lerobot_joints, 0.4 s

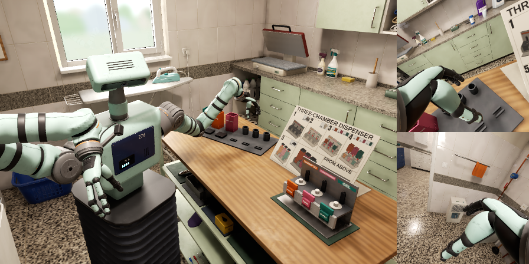R joints 11 126 36 144 -119 100 -78, 349 -260 339, 43 20 -88, 59 -80 11, 81, tips 13 -10 103, 18 89 104, 3 90 105. L joints -13 49 77 106 85 -128 86, 175 716 190, 32 -6 -94, -14 -99 1, 72, tips 12 3 104, 18 -81 105, 4 -82 105. Torso joints 272. Base. Camera 853 -536 760, -59 69 -43, 77 64 -3
{"right_j1.pos": 10.7, "right_j2.pos": 126.3, "right_j3.pos": 35.7, "right_j4.pos": 143.7, "right_j5.pos": -119.1, "right_j6.pos": 99.6, "right_j7.pos": -78.0, "right_grip.pos": 100, "right_thumb_x.pos": 12.6, "right_thumb_y.pos": -10.3, "right_thumb_z.pos": 103.3, "right_index_x.pos": 17.8, "right_index_y.pos": 89.0, "right_index_z.pos": 104.3, "right_middle_x.pos": 3.4, "right_middle_y.pos": 89.6, "right_middle_z.pos": 105.3, "left_j1.pos": -13.1, "left_j2.pos": 48.8, "left_j3.pos": 77.5, "left_j4.pos": 106.4, "left_j5.pos": 84.5, "left_j6.pos": -128.4, "left_j7.pos": 85.6, "left_grip.pos": 89, "left_thumb_x.pos": 12.5, "left_thumb_y.pos": 3.0, "left_thumb_z.pos": 104.3, "left_index_x.pos": 18.0, "left_index_y.pos": -81.4, "left_index_z.pos": 105.1, "left_middle_x.pos": 3.5, "left_middle_y.pos": -81.7, "left_middle_z.pos": 105.2, "t1.pos": 271.7, "forward.pos": 0.0, "left.pos": 0.0, "turn_left.pos": 0.0}

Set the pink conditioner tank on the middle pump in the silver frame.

{"right_j1.pos": 10.3, "right_j2.pos": 126.4, "right_j3.pos": 35.7, "right_j4.pos": 143.9, "right_j5.pos": -119.2, "right_j6.pos": 99.2, "right_j7.pos": -77.6, "right_grip.pos": 100, "right_thumb_x.pos": 12.6, "right_thumb_y.pos": -10.3, "right_thumb_z.pos": 103.3, "right_index_x.pos": 17.8, "right_index_y.pos": 89.0, "right_index_z.pos": 104.3, "right_middle_x.pos": 3.4, "right_middle_y.pos": 89.6, "right_middle_z.pos": 105.3, "left_j1.pos": -16.8, "left_j2.pos": 47.1, "left_j3.pos": 91.8, "left_j4.pos": 95.0, "left_j5.pos": 80.1, "left_j6.pos": -122.2, "left_j7.pos": 66.5, "left_grip.pos": 89, "left_thumb_x.pos": 12.3, "left_thumb_y.pos": 3.3, "left_thumb_z.pos": 104.2, "left_index_x.pos": 17.9, "left_index_y.pos": -81.6, "left_index_z.pos": 105.1, "left_middle_x.pos": 3.7, "left_middle_y.pos": -81.3, "left_middle_z.pos": 105.0, "t1.pos": 273.2, "forward.pos": 0.1, "left.pos": -0.1, "turn_left.pos": 0.0}
